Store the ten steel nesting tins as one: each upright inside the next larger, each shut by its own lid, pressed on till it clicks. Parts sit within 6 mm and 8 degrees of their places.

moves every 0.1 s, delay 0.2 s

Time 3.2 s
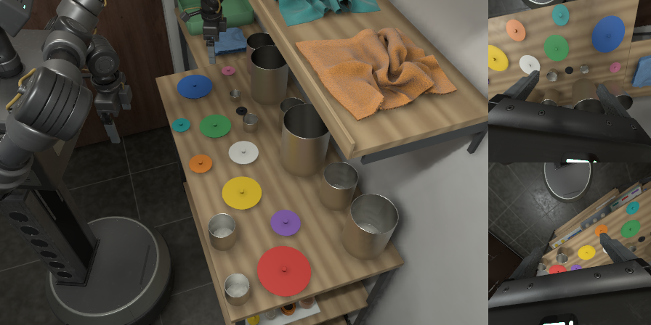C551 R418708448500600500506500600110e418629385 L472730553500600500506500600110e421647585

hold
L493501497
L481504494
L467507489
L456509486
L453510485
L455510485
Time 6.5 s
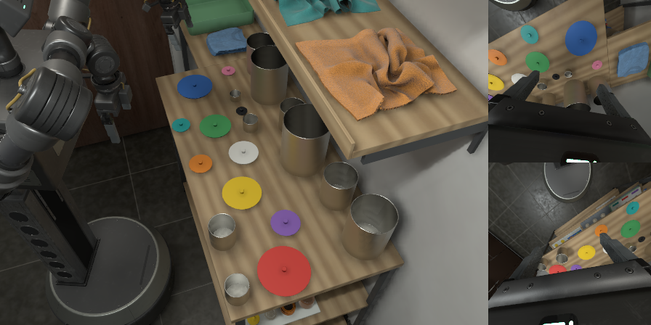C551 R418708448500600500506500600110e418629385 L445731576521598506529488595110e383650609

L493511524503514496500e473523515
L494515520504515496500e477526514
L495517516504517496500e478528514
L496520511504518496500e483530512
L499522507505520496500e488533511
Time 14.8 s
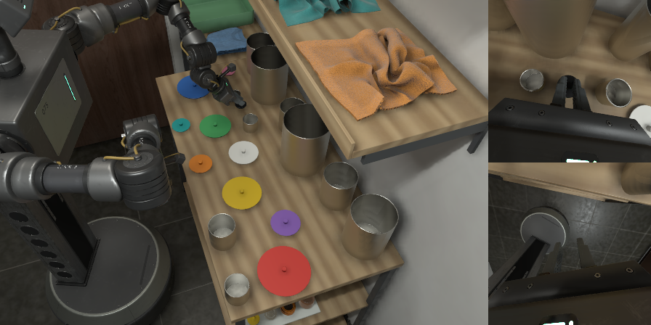C551 R433777436500600500566500425029e446681384 L495791560561576519530500405013e430701595

L492504520500508500500
L495504512500505500500
L498504505e490507505
L500504502e495508502
L500504500
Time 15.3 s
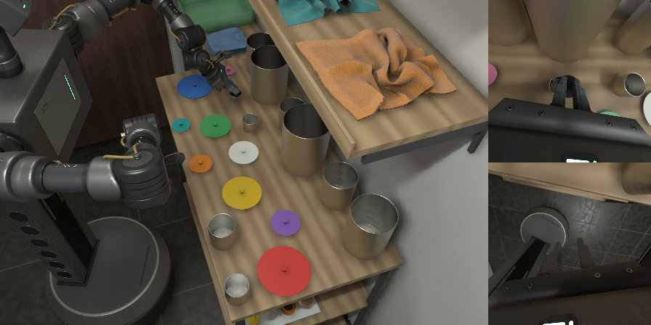C551 R433777437500600500566500425029e446681384 L490790571563577509515500401013e414700609

L500502500
hold
hold
hold
L499501505
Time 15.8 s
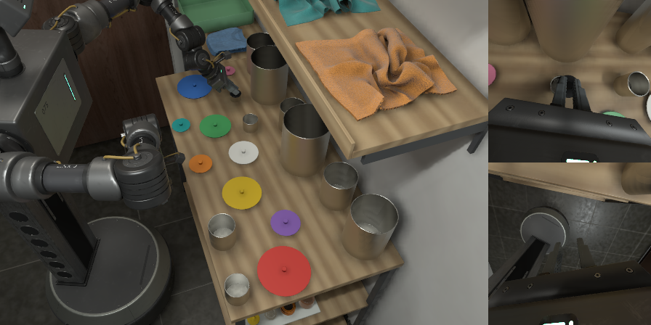C551 R433777436500600500566500425029e446681384 L490791571564577509514500401013e413702609

L498502510500500499500
L497503511
L498503507
L499504502
L500506500
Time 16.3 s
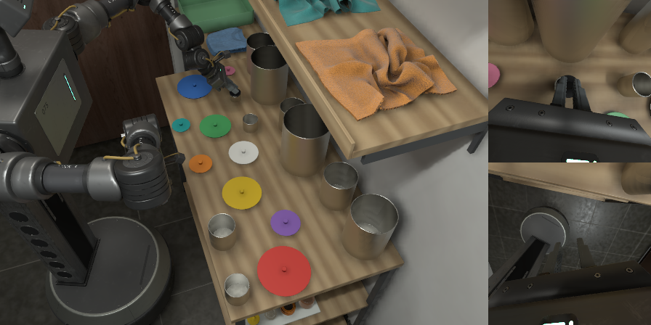C551 R433777436500600500567500425029e446681384 L489792574564576509514500401013e411703611

L500511499500500501500
L500515500500500502500
L500514500500500503500
L500516500
hold
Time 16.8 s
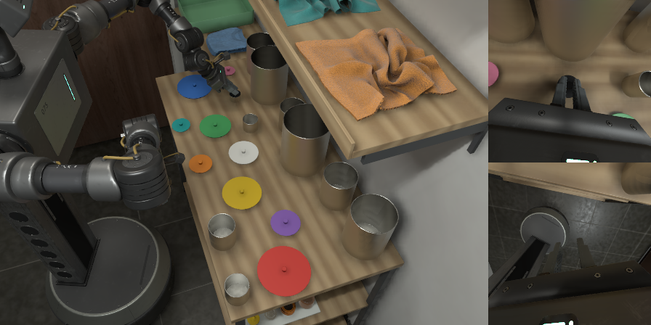C551 R433777436500600500567500425029e446681384 L489794575564576509515500401013e411704610

hold
hold
L499515501
hold
L501507496499501503500
L504492488500503501500
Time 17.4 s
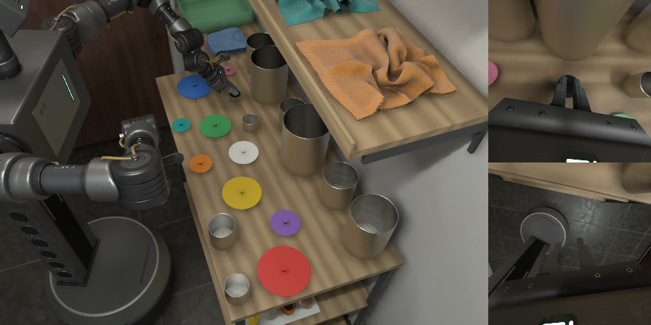C551 R432777436500600500567500425029e446681384 L489795575564576510515500401013e412705610

L508478476500505500500
L513465468500507498500e513482492
L514462460500508499500e520481488
L515466456500509500500e525482484
L517475453500510500500e526487479
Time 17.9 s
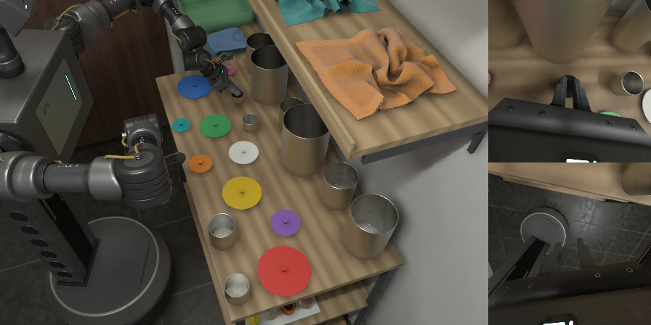C551 R433777437500600500566500425029e446681384 L492788567564576506509500400013e414701608

L519486451500511500500
L519494452500511500500
L516500458500510501500
L511503467500508500500
L507504477500505500500
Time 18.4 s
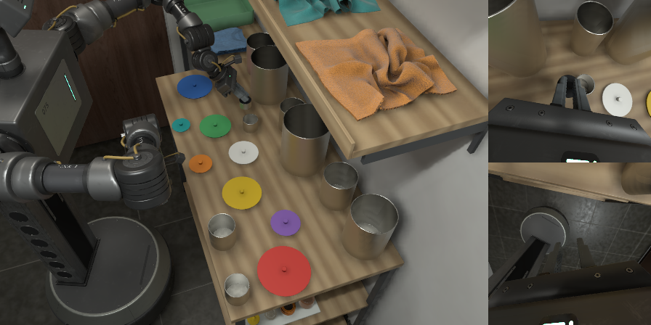C551 R433777437500600500566500425029e446681384 L501777545565576495492500400013e427696598

L504504487
L502502494499501500500
hold
hold
hold
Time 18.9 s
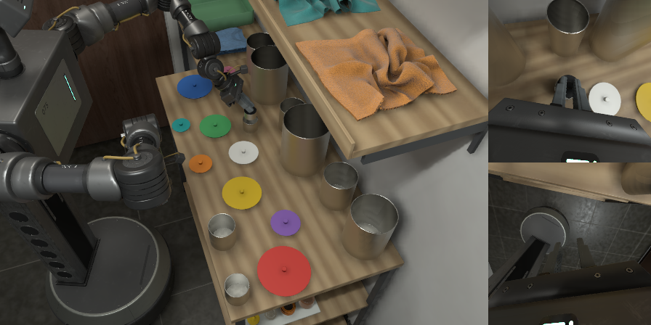C551 R433777436500600500567500425029e446681384 L504779534564576490484500401013e433697592

hold
hold
L500506500502500499500
L500512500502500498500
L499519500502500498500
L500524500e503513497
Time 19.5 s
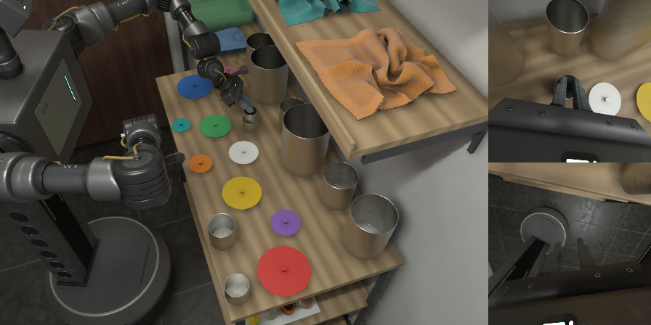C551 R433777436500600500566500425029e446681384 L504780534564576490484501401013e433698592

L500527500e503515494
L500527500e503514495
L499520500e501511499
L500511500500500500510
L499504500500500500505
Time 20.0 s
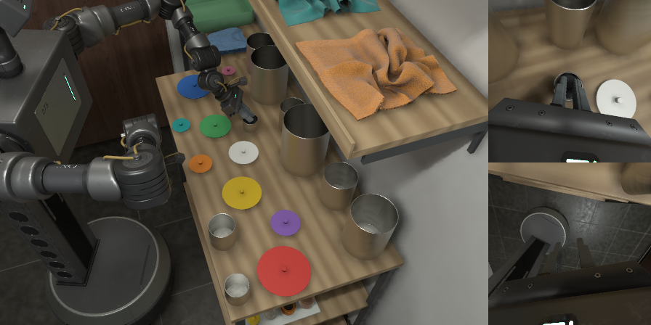C551 R433777436500600500566500425029e446681384 L504792534565575491484502401013e435704590

hold
hold
L500498500
L500487500
L500476502500499500511
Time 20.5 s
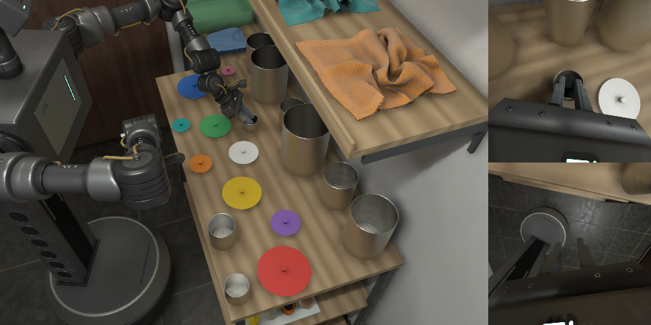C551 R433777436500600500566500425029e446681384 L504794534565575491484502401018e435706590

L498474510499497500500
L494480522499493501500
L489486539499488501500
L487489551499483501500
L485494558499481501500e477491522
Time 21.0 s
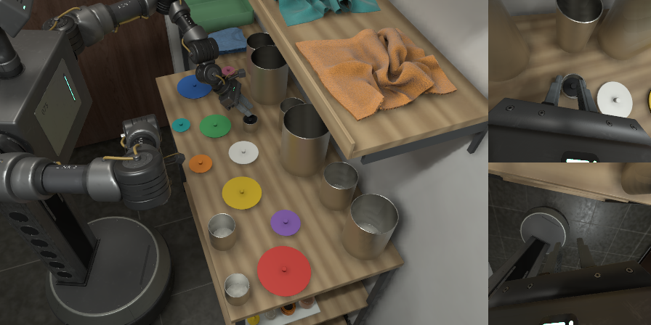C551 R433777436500600500566500425029e446681384 L502785540565576494490501400029e432701593

L485496559500481501500
L484498559500481501500
L484500558500481500500
L484503560500480500500
L484505559500480500500
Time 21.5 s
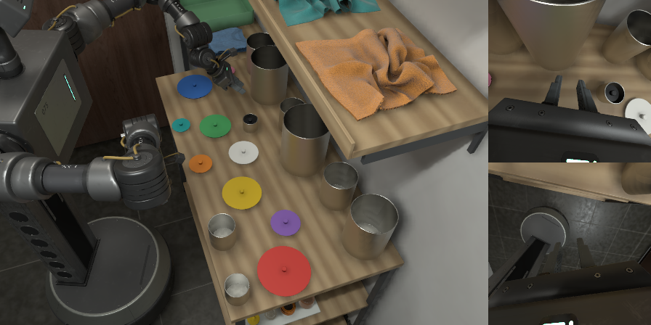C551 R433777436500600500566500425029e446681384 L495782568563576513521500402029e421698604

L484507558501481500500
L483510558501481500500e483501510
L483513558501481500500
L484514555500482500500
L486515548500484501500
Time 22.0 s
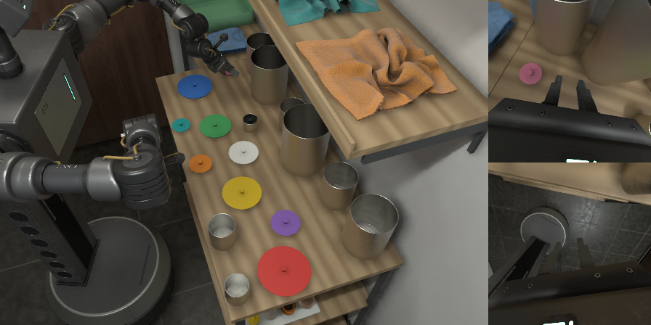C551 R433777436500600500566500425029e446681384 L487785596556576533552500414029e410699611

L489513540500487500500
L492511528500490500500
L494508519500493500500
L497508509
L499509503
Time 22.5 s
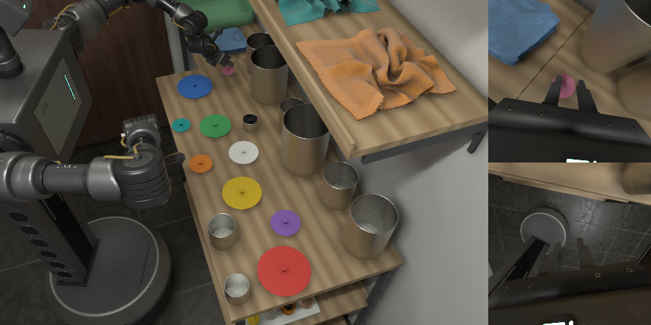C551 R433777436500600500567500425029e446681384 L481792616546577545570500428029e405701614

L500509500
L500506500
hold
hold
hold
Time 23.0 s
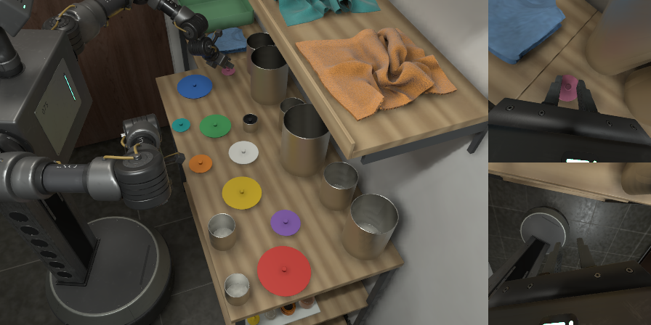C551 R433777436500600500566500425029e446681384 L481796618545577546571500430029e406703613

hold
L500506499
L500511499
L500512499
L500508500
L500504500
hold
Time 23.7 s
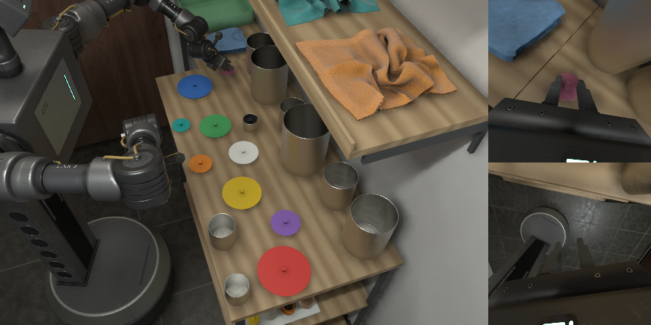C551 R433777436500600500566500425029e446681384 L481799618545577545571500430029e407705613

hold
L499500500500500500471
hold
hold
hold
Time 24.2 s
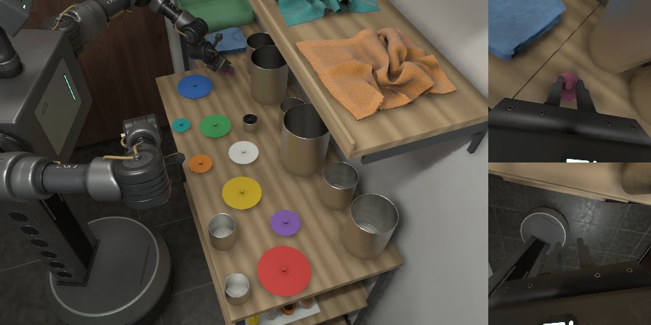C551 R433777436500600500566500425029e446681384 L481800618545577546571500430018e407705612

L501498498
L502489491501503500500
L505478483500506500500e499487502
L507464473500509500500e497483503
L508455466500511500500e497481503
L509450462500513500500
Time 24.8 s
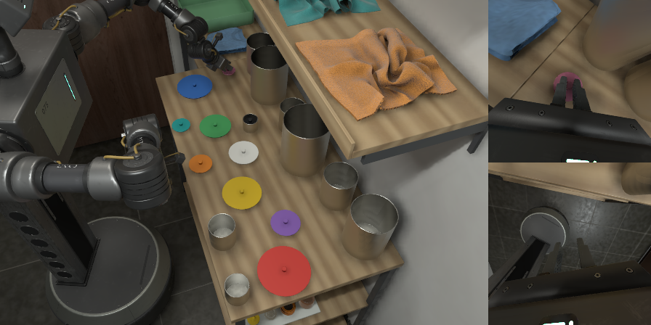C551 R433777437500600500566500425029e446681384 L482796615547576544568500427013e407703613

L510449461500513500500
L511449460500513500500
L510450460500513500500
L511451459500513501500
L511453458500514501500
